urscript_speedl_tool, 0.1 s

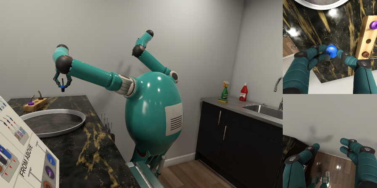R -52 -17 1624, -47 73 49, 73 1 68, 50, tips 0 -34 146, 12 33 147, -12 33 147. L -516 220 1122, -3 100 1, -100 -2 -5, 22, tips 0 24 144, 12 -15 146, -12 -15 146. Base. Camera 1373, 1 22 98, 100 -5 0

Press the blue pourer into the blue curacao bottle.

speedl(in_tool([0.000, 0.000, 0.000, 0.00, 0.00, 0.00]), a=5) # right
rq_move(153) # right
set_thumb([0.000, 0.000, 0.000]) # right
set_index([0.000, 0.000, 0.000]) # right
set_middle([0.000, 0.000, 0.000]) # right
speedl(in_tool([-0.011, -0.242, -0.078, 0.07, 0.04, -0.22]), a=5) # left
rq_move(241) # left
set_thumb([0.000, 0.000, 0.000]) # left
set_index([0.000, 0.000, 0.000]) # left
set_middle([0.000, 0.000, 0.000]) # left
set_base([0.000, 0.000, 0.00])
